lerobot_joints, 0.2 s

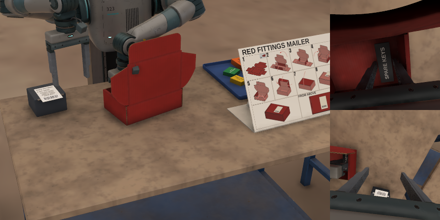R joints 117 38 -103 64 -73 103 -168, 705 -364 227, 0 0 -100, 24 -97 0, 100. L joints 105 -6 -108 71 111 -76 86, 613 -147 20, 0 0 -100, 23 -97 0, 49. Torso joints 584. Base. Camera 2156 -630 917, -81 33 -49, 38 93 1
{"right_j1.pos": 117.0, "right_j2.pos": 37.8, "right_j3.pos": -102.9, "right_j4.pos": 64.2, "right_j5.pos": -72.7, "right_j6.pos": 102.6, "right_j7.pos": -167.9, "right_grip.pos": 78, "left_j1.pos": 105.0, "left_j2.pos": -6.3, "left_j3.pos": -108.3, "left_j4.pos": 71.4, "left_j5.pos": 110.8, "left_j6.pos": -76.4, "left_j7.pos": 86.0, "left_grip.pos": 39, "t1.pos": 584.3, "forward.pos": 0.0, "left.pos": 0.0, "turn_left.pos": 0.0}

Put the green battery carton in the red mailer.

{"right_j1.pos": 117.1, "right_j2.pos": 37.9, "right_j3.pos": -102.9, "right_j4.pos": 64.3, "right_j5.pos": -72.6, "right_j6.pos": 102.6, "right_j7.pos": -167.8, "right_grip.pos": 78, "left_j1.pos": 109.1, "left_j2.pos": -5.7, "left_j3.pos": -105.7, "left_j4.pos": 71.3, "left_j5.pos": 113.7, "left_j6.pos": -80.1, "left_j7.pos": 86.0, "left_grip.pos": 39, "t1.pos": 584.0, "forward.pos": 0.0, "left.pos": -0.1, "turn_left.pos": 0.0}
